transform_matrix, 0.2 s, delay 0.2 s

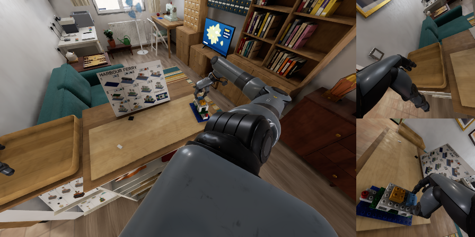R 299 -675 126, 2 1 -100, 83 56 2, 18, tips 15 23 123, 26 70 125, 6 45 64, -14 43 57. L 596 108 312, 0 0 -100, -100 0 0, 96, tips 17 13 122, 29 -106 123, 6 -107 125, -18 -107 121. Base. Head -58 51. Camera 91 -64 658, 34 -53 -78, -85 -53 0
right matrix: -0.562 0.827 0.019 0.299 0.827 0.562 0.013 -0.675 0.000 0.023 -1.000 0.126; gripper: 0.018; thumb: 0.015 0.023 0.123; index: 0.026 0.070 0.125; middle: 0.006 0.045 0.064; ring: -0.014 0.043 0.057
left matrix: 0.001 -1.000 -0.001 0.596 -1.000 -0.001 0.000 0.108 0.000 0.001 -1.000 0.312; gripper: 0.096; thumb: 0.017 0.013 0.122; index: 0.029 -0.106 0.123; middle: 0.006 -0.107 0.125; ring: -0.018 -0.107 0.121
base: 0.000 0.000 0.000
head: -1.007 0.888

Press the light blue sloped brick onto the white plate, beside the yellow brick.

right matrix: -0.563 0.826 0.021 0.300 0.826 0.563 0.014 -0.675 0.000 0.025 -1.000 0.124; gripper: 0.030; thumb: 0.017 0.015 0.123; index: 0.026 0.077 0.125; middle: 0.006 0.044 0.074; ring: -0.013 0.040 0.065
left matrix: 0.001 -1.000 -0.001 0.596 -1.000 -0.001 0.000 0.107 0.000 0.001 -1.000 0.312
